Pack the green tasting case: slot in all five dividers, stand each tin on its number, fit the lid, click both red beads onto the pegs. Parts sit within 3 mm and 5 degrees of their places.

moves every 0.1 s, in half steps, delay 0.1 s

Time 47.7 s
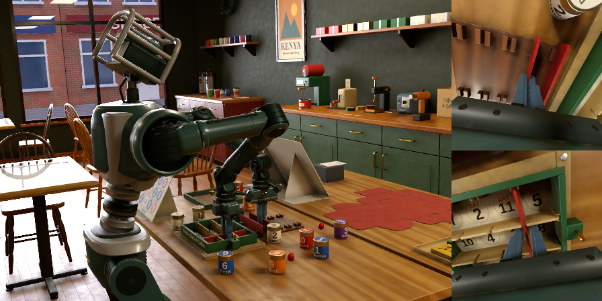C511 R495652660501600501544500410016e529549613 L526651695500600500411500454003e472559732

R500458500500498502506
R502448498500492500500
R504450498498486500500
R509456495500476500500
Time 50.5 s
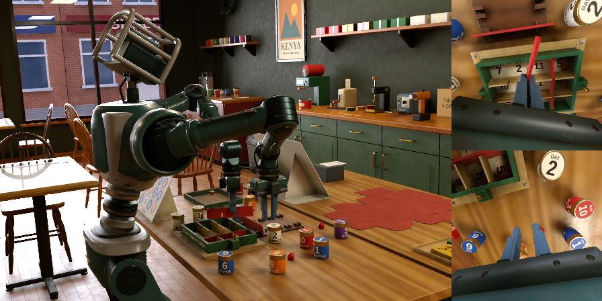C511 R529630635500600500590500544022e530540568 L499635679500600500514500401003e468539733

R502514500e503522496 L469500480500466500500
R500508500 L467500478500468500500
L467504480500474500500
R500500500 L474510485500486502500
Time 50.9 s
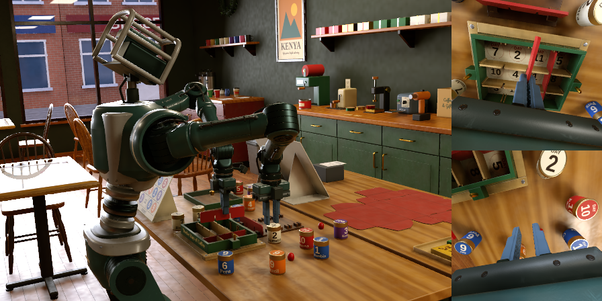C511 R530633634500600500590500545022e531544567 L493635675500600500537499407003e469537731

L483516490
L491518495e509502489
L498516498e507502491
L502508500500500498500e503504496
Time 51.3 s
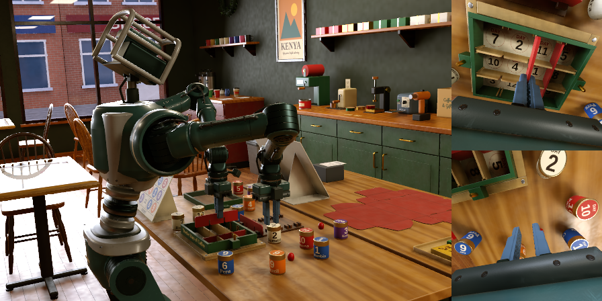C511 R530633634500600500590500544022e531544567 L488637672500600500545500411003e471537729

Le500504502
hold
hold
L498504500
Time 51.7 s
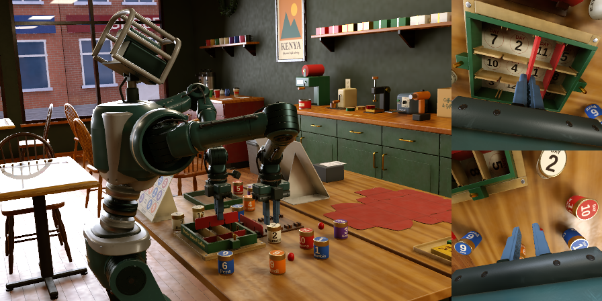C511 R530633634500600500590500544022e531544567 L488639672500600499545499411003e471538729

L498510500502500502500
L498516500
L500518500
L500520500
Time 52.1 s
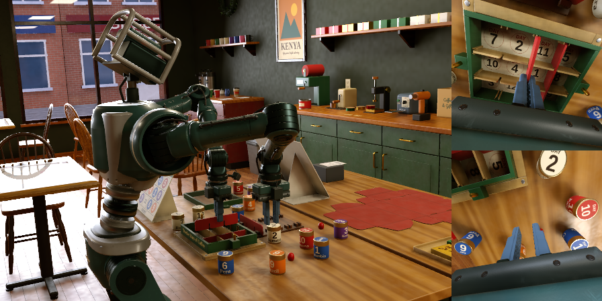C511 R530633634500600500590500544022e531544567 L488641672499600501545501411003e472539728

L500524498
L500530498
L500534500
L500532500
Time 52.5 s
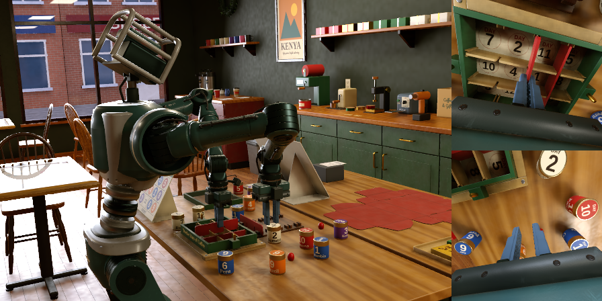C511 R530633634500600500590500544022e531544567 L488646672500600500545501411003e473543727

L500526500e501528508
L500516500e498526512
L500508500e496522513
L500504500e497508508
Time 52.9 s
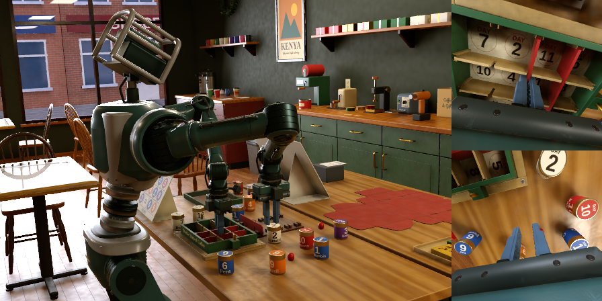C511 R530633634500600500590500544022e531544567 L488652672500600500545501411003e474549728

hold
hold
L500500500
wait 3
L500500500500500500513
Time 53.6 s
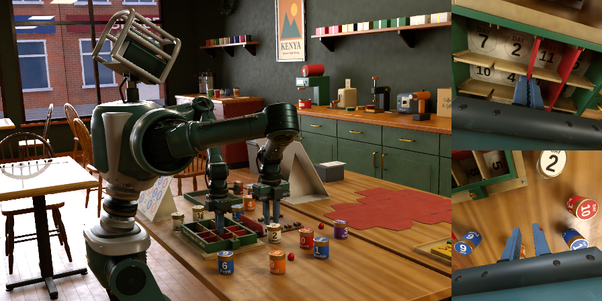C511 R530633634500600500590500544022e531544567 L488652672500600501545501411003e474550728

hold
hold
hold
hold
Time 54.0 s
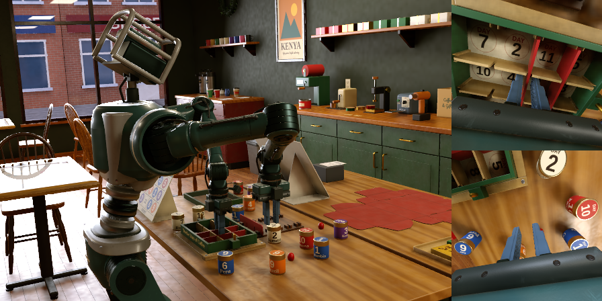C511 R530633634500600500590500544022e531544567 L488652672500600501545501411016e474550728

hold
L500478500
L501456504498502500540
L507442525500508500540
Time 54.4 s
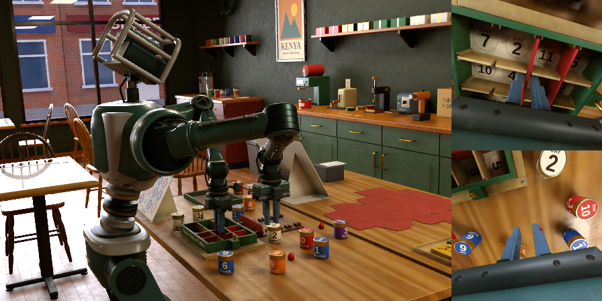C511 R530633634500600500590500544022e531544567 L488649672500600500545501411016e473549729

R499500504 L517442550500514500540
R495500521 L526454575500520500536
R488500544 L530468593500526500500
R481502573 L533480603500528500500
